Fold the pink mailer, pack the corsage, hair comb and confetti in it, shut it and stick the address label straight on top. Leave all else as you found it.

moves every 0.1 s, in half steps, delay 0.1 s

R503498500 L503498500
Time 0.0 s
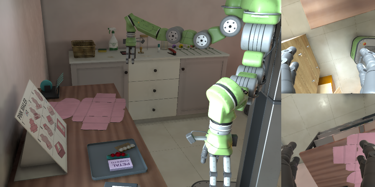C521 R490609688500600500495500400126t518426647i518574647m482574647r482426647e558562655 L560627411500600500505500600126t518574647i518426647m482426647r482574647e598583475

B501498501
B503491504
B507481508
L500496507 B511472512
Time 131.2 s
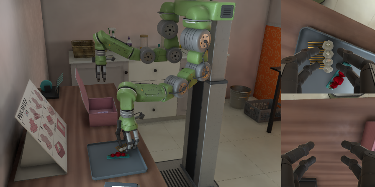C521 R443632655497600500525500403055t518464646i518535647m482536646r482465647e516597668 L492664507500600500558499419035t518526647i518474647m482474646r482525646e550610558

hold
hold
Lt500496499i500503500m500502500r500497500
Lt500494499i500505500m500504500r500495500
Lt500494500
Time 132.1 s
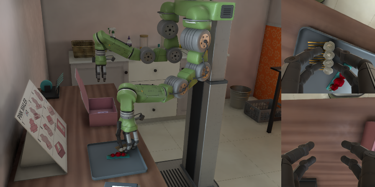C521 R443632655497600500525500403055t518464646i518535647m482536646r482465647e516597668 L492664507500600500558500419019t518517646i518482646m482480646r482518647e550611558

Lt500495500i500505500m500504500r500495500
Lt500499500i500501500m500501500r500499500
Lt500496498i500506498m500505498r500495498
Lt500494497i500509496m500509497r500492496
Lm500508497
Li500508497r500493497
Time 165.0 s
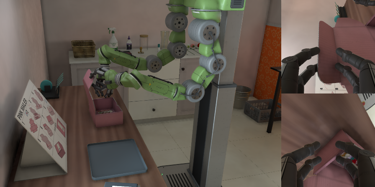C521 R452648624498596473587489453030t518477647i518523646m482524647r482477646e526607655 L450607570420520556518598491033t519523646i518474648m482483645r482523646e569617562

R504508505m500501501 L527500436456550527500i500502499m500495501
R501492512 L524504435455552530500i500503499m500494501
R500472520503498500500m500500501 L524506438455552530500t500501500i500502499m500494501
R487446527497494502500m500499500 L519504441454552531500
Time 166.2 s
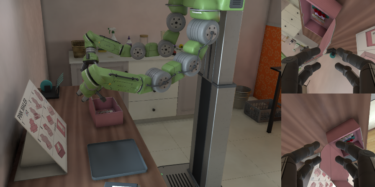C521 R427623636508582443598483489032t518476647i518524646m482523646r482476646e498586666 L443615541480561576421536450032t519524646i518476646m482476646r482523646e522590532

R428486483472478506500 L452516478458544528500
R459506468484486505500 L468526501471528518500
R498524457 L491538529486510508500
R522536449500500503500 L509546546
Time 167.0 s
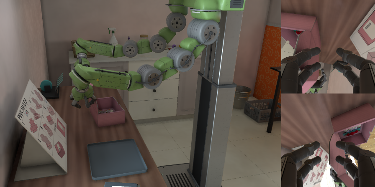C521 R422630621513574434599485502032t518476647i518524646m482524647r482476646e492587662 L437630549486574566408515463032t519524646i518476646m482476646r482523646e516592539

Re499494496 Le500504503
hold
hold
hold
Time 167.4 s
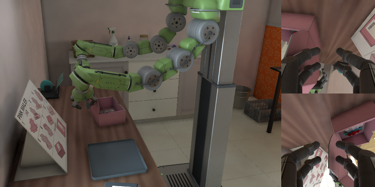C521 R423631620513574434599485502032t518476647i518524646m482524647r482476646e492587662 L437631550486574566408515464032t519524646i518476646m482476646r482523646e517593539

L503498500
R503498500500498500500 L504494492500498500500
R504498495500492500500 L510484473500494500500
R506498488500486500500 L519470449500490500500
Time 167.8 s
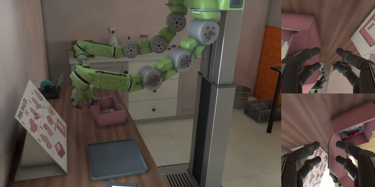C521 R423631620514574434599485503032t518476647i518524646m482524647r482476646e492586662 L437630549486574566409516463032t519524646i518476646m482476646r482523646e517593539

R509496481500480500500 L531456428500484500500
R510496480500478500500 L550452436500480500500
R508496484500482500500 L578460478500480500500
R507496490500488500500 L584478520500484500500
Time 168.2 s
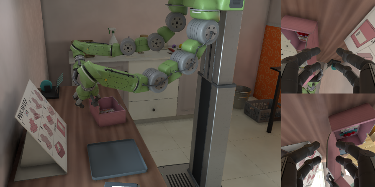C521 R424631616524574437597484519032t518476647i518524646m482524647r482476646e487580659 L447621536476574562415515450032t519524646i518476646m482476646r482523646e527597535

L552506541500492500500
L513530545502498499500
R502502503500500500500 L495542544
R500502500 L491540539
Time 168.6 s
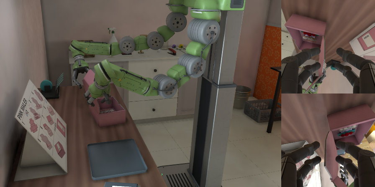C521 R425630616526574437596484521032t518476647i518524646m482524647r482476646e486579659 L453624544473574561417515446032t519524646i518476646m482476646r482523646e533603540

L497532530
L502520523
hold
L504500505
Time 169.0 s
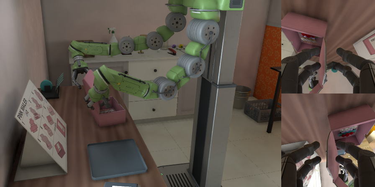C521 R424631616526574438596484521032t518476647i518524646m482524647r482476646e486579659 L452631549474574562417515447032t519524646i518476646m482476646r482523646e535607544

hold
hold
Rt500504500i500497500m500495500r500504500 Lt500496500i500504500m500504500r500496500
Rt500505500i500496500 Lt500495500
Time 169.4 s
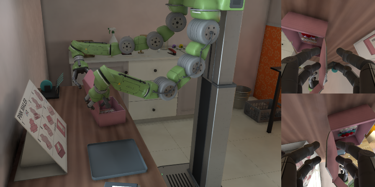C521 R424631616526574438596484521031t518476647i518524646m482523647r482477646e486579659 L452631550474574562417515447031t519523646i518477646m482477646r482523646e535607544

Rm500495500r500504500 Li500504500m500504500r500496500
Rt500505500i500496500m500495500r500504500 Lt500495500i500504500m500504500r500496500
Rt500505500i500496500m500495500r500504500 Lt500495500i500504500m500504500r500496500
Rt500505500m500495500r500504500 Lt500495500i500504500m500504500r500496500
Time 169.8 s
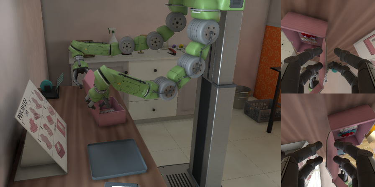C521 R424631616526574438596484521020t518483647i518519646m482517647r482482646e486579659 L452631550474574562417515447019t519517646i518482646m482482646r482518646e535607544

Rt500505500i500496500m500495500r500504500 Lt500495500i500504500m500504500r500496500
Rt500505500i500496500m500495500r500504500 Lt500495500i500504500m500504500r500496500
Rt500505500m500495500r500504500 Lt500495500i500504500m500504500r500496500
Rt500505500i500496500m500495500r500504500 Lt500495500i500504500m500505500r500496500
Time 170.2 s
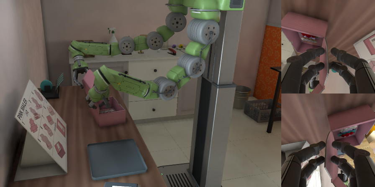C521 R424631616526574438596484521010t518489647i518515646m482512647r482486646e486579659 L452631550474574562417515447009t519511646i518486646m482486646r482514646e535607544

Rt500505500i500496500m500494500r500504500 Lt500495500i500504500m500505500r500496500
Rt500499500m500499500r500504501 Lt500495500i500504500m500505500r500496500
Ri500496500r500504500 Lt500498500i500504500m500505500r500496500
Rt500499499i500496500r500505500 Lt500501500i500505500m500500499r500496500
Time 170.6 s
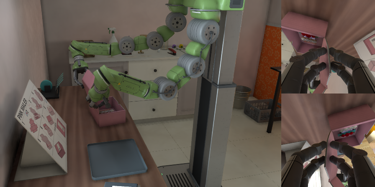C521 R424631616526574438596484521005t518490647i518511646m482510647r482490647e486579659 L452630550474574562417515447001t519507647i518490647m482490647r482509646e535607544

Rr500506500 Li500499500m500500499r500495500
Ri500496500 Lt500495498i500504498m500506497r500496498
Ri500496500r500500499 Lt500482491i500520489m500523489r500481489
Rt500508497i500489495m500486494r500513493 Lt500473484i500535477m500537477r500468477
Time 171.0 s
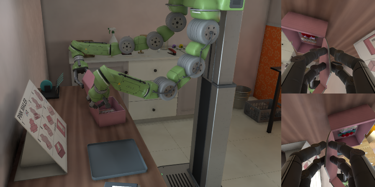C521 R424631616526574438596484521002t518490646i518508647m482511647r482493648e486579659 L452631550474574562417515447000t519506646i518491646m482490646r482505646e535607544

Rt500519490i500474484m500470483r500528482 Lt500470480i500540470m500542470r500463471
Rt500528482i500462471m500460470r500541469 Lt500472481i500539471m500540471r500463472
R504496502501504502500t500527482m500460471r500541469 L504498499500496500500i500539472
R507496502502514503500m500461472 L507496500497486500500t500472481i500538472
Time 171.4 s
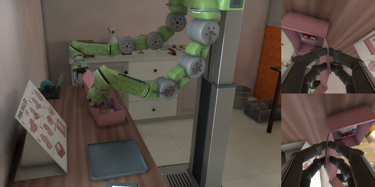C521 R424631615525574438597484520000t518493645i518505645m482507646r482495646e486580659 L452631550474574562417515446000t519505646i518493645m482493645r482505645e535608544

R511496505504526502500t500526483m500462472 L511496502496474498500
R518496507507538502500 L515496507496464498500
R520494507508546504500 L518496507494458499500
R525494507508548504500 L519496509493454498500
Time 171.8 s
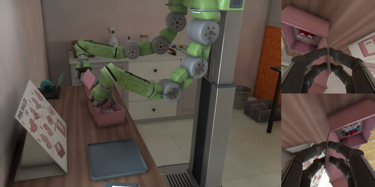C521 R426630616511577437599486500000t518493645i518505645m482507646r482495646e494587659 L453630550463576554429515431000t518505646i518493645m482492646r482505645e540611547

R525494504507550502500 L520496510493452498500
R524496502507550502500 L518496511495452496500
R524496502507552502500i500464473m500460471r500538470 L518496514495452496500i500538473m500541470r500465473
R524494500507552502500 L518496514493452498500
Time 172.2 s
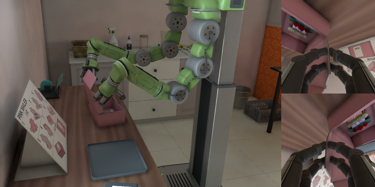C521 R431629616485580442592490461000t518493645i518505645m482509646r482496646e514601658 L457629553449580533459511409000t518505646i518493645m482491646r482504645e552617556

R526496498505552504500 L517496517494452499500
R529496496505552504500 L516498518494452499500e530518528
R531498495504552505500i500464474r500537472 L515498521494450499500
R531498492503552508500 L515498521494450499500i500537474r500466475
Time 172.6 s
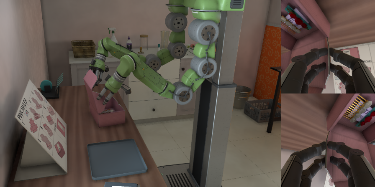C521 R436629615464582455572494431000t518493645i518505645m482509646r482497645e529608656 L459629557443582511491506401000t518505646i518493645m482491646r482503645e558620562

R532500489501550509500 L515500524494452502500
R532504486499550513500 L514502527493452508500
R535508484494546519500 L514504529493452510500
R541514482487538529500 L512506533492456516500
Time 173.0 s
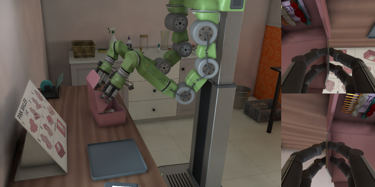C521 R442629612443577471546500411000t518493645i518505645m482509646r482496646e543613656 L462629562441579486524501403000t518505646i518493645m482492646r482504645e563622566

R544522485483526537500 L513510538491462521500
R542528494481512541500i500464474r500538471 L517516540490474530500
R538534504480502544500 L520520537487486537500i500539471
R533540508480500547500m500462472r500540470 L524526530485494541500
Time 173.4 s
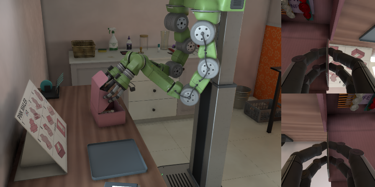C521 R449633612421554471534499406000t518494644i518506645m482506646r482494647e564619665 L465632568430563466544500410000t519504646i518492646m482495645r482507645e574625567

R530544510481498549500 L527528523483500542500m500536472
R524548512484496549500 L525532517482504540500
R518546514486494545500 L521534512481506539500
R513540511490492537500t501524485r500541469 L520536507482506536500
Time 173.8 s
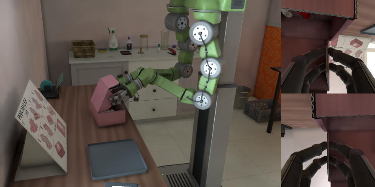C521 R453638614409525466535498406000t518494644i518506645m482506646r482494647e576621671 L469636571417538459545502411000t519504646i518492646m482495645r482507645e586626561

R509532509494492526500 L518534504484506532500
R504522505498494514500 L514530499486508525500
L510526497487508519500
L508516497493504510500
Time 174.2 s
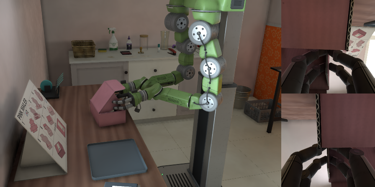C521 R454643615409509461540500408000t519494644i518506645m482506646r482494646e580624672 L473642571409510460540500408000t519504645i518492646m482494645r482506645e594626555

L503506500498502504500i500540470m500538471r500462473
R500500500
hold
Lt500479488i500532480m500530480r500470482
Lt500492497i500512495m500511495r500489496
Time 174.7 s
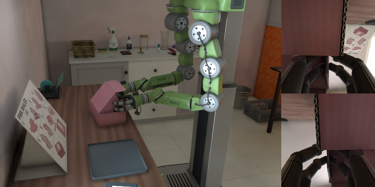C521 R454643616408509461540500408000t519493644i518506645m482506646r482495646e580624672 L473643571408509461539500408000t519504645i518492646m482494646r482506645e595626555

Lt500501500i500500501m500499500r500500501
Lt500501500i500499500r500501500
Lt500501499i500498499m500499499r500501499
Lt500501499i500498499m500499499r500502499
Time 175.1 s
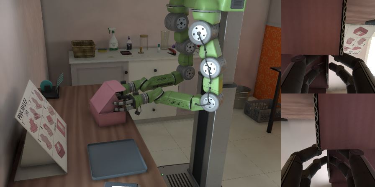C521 R454643616408509461540500408000t519493644i518506645m482506646r482494646e580624672 L473643571408508461539500408001t519507646i518491647m482492646r482508646e595626554

Lt500506499i500494499m500495499r500505499
Lt500513500i500490500m500489500r500513500
Lt500514500
Lt500511500i500494501m500492501r500508501
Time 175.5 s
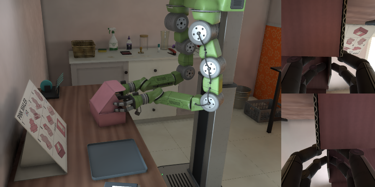C521 R454643616408509461539500408000t519494644i518506645m482506646r482494646e580624672 L473643571408509461539500408020t519519646i518482646m482484646r482518646e595626555

L504498499t500502501r500502501
L524494505500500497500
Rt500525485i500463473m500462470 L545490514502502496500
L570484525502502493500t500498500
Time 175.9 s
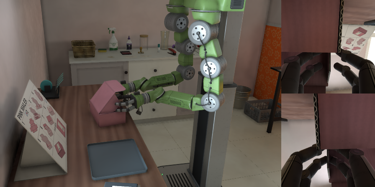C521 R454643616408509461539500408000t519494644i518506645m482506646r482494646e580624672 L478642573408510462538500408025t519521647i518480647m482480646r482520646e597625551

L584478528506500491500t500502500i500497500m500497500r500503500
L575474512520496480500t500508500i500491500m500491500r500509500
L559474492536490468500t500514500i500486500m500486500r500514500
L548472485547488463500t500517500i500482500m500482500r500517500
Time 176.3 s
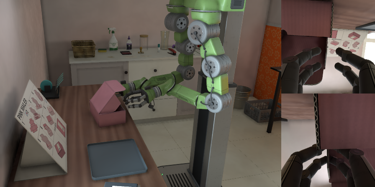C521 R454643616408509461539500408000t519494645i518506645m482506646r482494646e580624672 L493638575412528462541507409038t519527647i518473647m482473646r482527647e599622541

L543464484553484464500t500515500i500484500m500484500r500516500
L529442486557476473500t500510500
L512422489563466481500t500500499i500499500m500499500r500501500
L492418493564458483500t500503500i500497500m500497500r500503500
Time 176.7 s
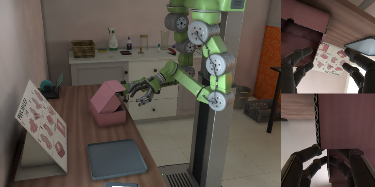C521 R454643615408509461539500408000t519494645i518506645m482506646r482494646e580624672 L500630572424556467555529422067t519542647i518459647m482459646r482542647e601620543

L478424497559454479500t500508500i500492500m500492500r500508500e408502602
L461436501552454477500t500511500i500490500m500489500r500510500
L448444503548454475500r500508500
Rm500461470r500541468 L442454502544456473500
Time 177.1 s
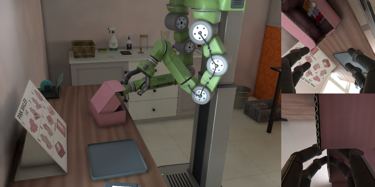C521 R454643616408509461539500408000t519494645i518506645m482507646r482495646e580624672 L494615573447581475583543466083t519550647i518451647m482450647r482549647e578617565

L440462506542456472500
L439478515536456474500
Rt500524485r500540469 L434494526530456476500e417414516
L431504531526458474500e412424515
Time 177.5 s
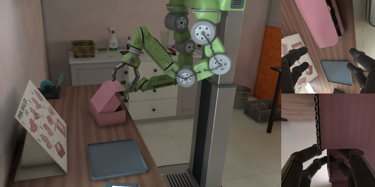C521 R454643616408509461539500408000t518494645i518506645m482507646r482495646e580624672 L481611575472595485596529505085t519551646i518450647m482449647r482550647e559596570

L428508533526458474500e405428512
L430512533526458471500e405432510
L443528534524468465500
L460546534524482458500
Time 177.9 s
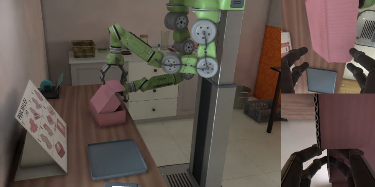C521 R454643616408509461539500408000t518494645i518506645m482507646r482495646e580624672 L468614582498600497593503535085t519551646i518450647m482449647r482551647e539580572

L483546527518494467500
L499536513510498483500i500499500
L508534507504500492500e494504499
L507532502504500495500e499502498
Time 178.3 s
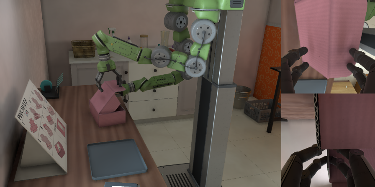C521 R454643616408509461540500408000t518493645i518506645m482507646r482495646e581624672 L466622586515599506591484538086t519551646i518449647m482449647r482551647e531576572

L504526502
L503520500502500499500
L503512500
Lr500501500
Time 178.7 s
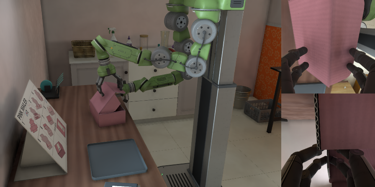C521 R454643616408509461540500408000t518494645i518506645m482507646r482495646e580624672 L466627586518598507591481538086t519551646i518449647m482449647r482550647e531577571

L502502499500500500500
hold
hold
Rt500520489i500469480m500467477r500534477
Rt500508496i500487494m500486493r500514493 Lr500501500
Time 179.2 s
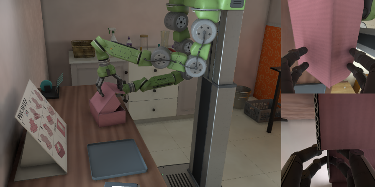C521 R454643616408509461539500408000t518493645i518506646m482507646r482494646e580624672 L466627586518598507591481538086t519551646i518449647m482449647r482551647e531577571

Rt500499500i500500501m500500501r500500501
Rt500499500i500501500m500501500r500499500
Rt500498500i500501500m500501500r500499500
Rt500498499i500501499m500501499r500499499
Rt500495500i500506499m500505499r500494499 Lr500501500
Rt500489500i500512499m500512499r500486499
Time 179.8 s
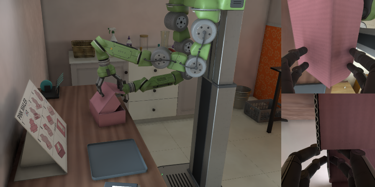C521 R454643616408509461539500408004t518489645i518509646m482510646r482491646e580624672 L466627586518598507591481538086t519551646i518449647m482449647r482551647e531577571

Rt500491501i500511500m500511500r500487500 L503498500
Rm500507501r500492501
R504498499t500499501i500503501
R522494506t500499501
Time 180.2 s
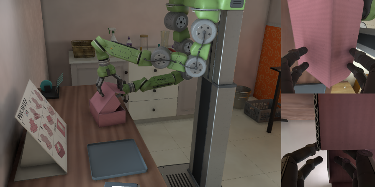C521 R454643616408509461539500408023t518481646i518519646m482520647r482480646e580624672 L466627586518598507591481538086t519551646i518449647m482449647r482551647e531577571

R543488515500502497500
R569484527504502495500
R582480534502500493500 Lr500499500
R559484526502500496500
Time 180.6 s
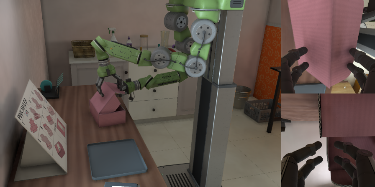C521 R467640621409513462539500408024t518480646i518520646m482520647r482480647e592619679 L466627586518598507591481538086t519551646i518449647m482449647r482551647e531577571

R523492511
hold
R498500507503502498500t500497500i500503500m500503500r500497500
R500498517507502492500e511496492
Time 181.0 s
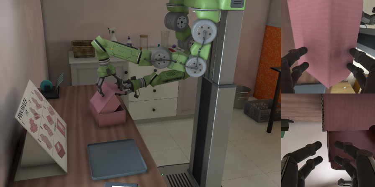C521 R469640623409515462538501408025t518479646i518520646m482520647r482479647e595617680 L466627586518598507591481538087t519552646i518449647m482449647r482551647e531577571

R505496521509500491500e518494487
R508494521510498490500r500499500e518494484 Lt500499500
R505492521512498489500
R505496521512500489500
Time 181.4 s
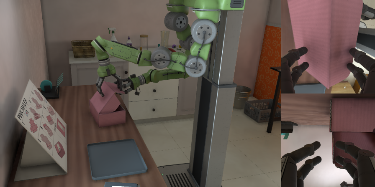C521 R470639627410524464539505408030t518477646i518523646m482523647r482477647e598616677 L467627586518598507591481538086t519551646i518449647m482449647r482551647e531577571

R505496521510500490500
R495492524517498483500 L500506497500500497500r500501500
R478488528530496473500 L499514496502500493500
R464484529538492467500 L498520497504500492500
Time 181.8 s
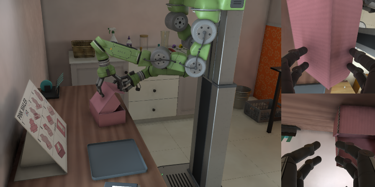C521 R470639632414537466540510409030t518477646i518523646m482523647r482477647e599615673 L466628586520598508590479538086t519551646i518449647m482449647r482551647e530577571

R457484526541490465500 L498522497504500492500m500501500
R455484520543486464500 L502520499501500502500t500496500i500506500m500506500r500494500
R456482515541480465500 L507520502495500516500t500493500i500510500m500510500r500489500
R459480508540472466500 L512520503487500527500m500510500
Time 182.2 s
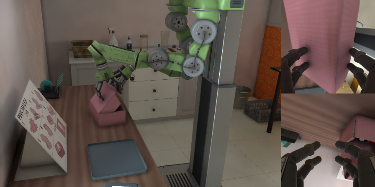C521 R459636637431568475555526421030t518477646i518523646m482523647r482477647e573622664 L466633586519598508590479538081t519549646i518452647m482452646r482549646e530581571

R461482501538466467500 L512518503487500529500t500494500r500491500
R460482499537464466500 L510518503488500528500i500506500
R459482498537462466500 L508518501490500527500m500505500
R463482497532466469500e421476486 L507518502489500525500e551534502
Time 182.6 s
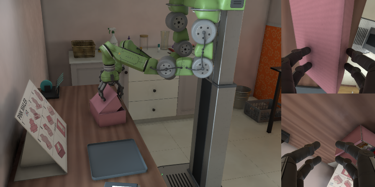C521 R451633637456587480579528445030t518477646i518523646m482523647r482477647e543618660 L467637586499600500592501539071t519544646i518457647m482457647r482543646e541592572

R472486496525472477500e410464482 L506518501489500525500t500493500i500509500m500509500r500490500
R483490497517482483500 L506516501489500525500t500492500
L504516499489500525500i500508499m500508499r500490499
L503510500493500520500m500507499
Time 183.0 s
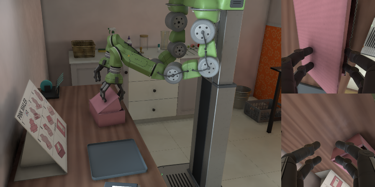C521 R447631637469594487589524461030t518477646i518523646m482523647r482477647e530613657 L467640586481598492590520538060t519538646i518462647m482462647r482538646e551599572

Li500505499
L502502499r500496500
R500500500
hold
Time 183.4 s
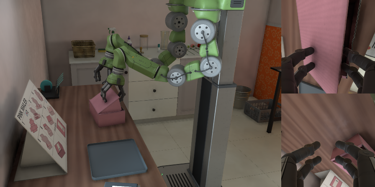C521 R447631637469594487589524461030t518477646i518523646m482523647r482477647e531613657 L467641586477597491589525538057t519537646i518464646m482464646r482536646e553600572

hold
Li500502500m500503500r500497500
R503500498 Lt500501500i500499500m500501500r500499500
Lt500502500i500498500m500499500r500501500
Li500497500m500498500r500502500
